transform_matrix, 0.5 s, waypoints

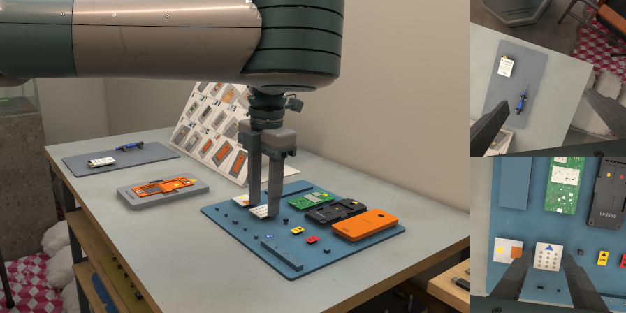R 512 -484 34, 0 0 -100, -45 -89 0, 53. L 612 166 259, 0 0 -100, 0 100 0, 128. Base. Camera -183 -811 402, 82 47 -33, 50 -87 0
right matrix: 0.892 -0.452 0.002 0.512 -0.452 -0.892 0.002 -0.484 0.001 -0.002 -1.000 0.034; gripper: 0.053
left matrix: -1.000 -0.001 -0.001 0.612 -0.001 1.000 0.002 0.166 0.001 0.002 -1.000 0.259; gripper: 0.128
base: 0.000 0.000 0.000

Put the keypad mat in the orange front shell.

right matrix: 0.892 -0.452 0.002 0.511 -0.452 -0.892 0.002 -0.483 0.001 -0.003 -1.000 0.028; gripper: 0.050
left matrix: -1.000 -0.001 -0.001 0.612 -0.001 1.000 0.001 0.166 0.001 0.001 -1.000 0.259
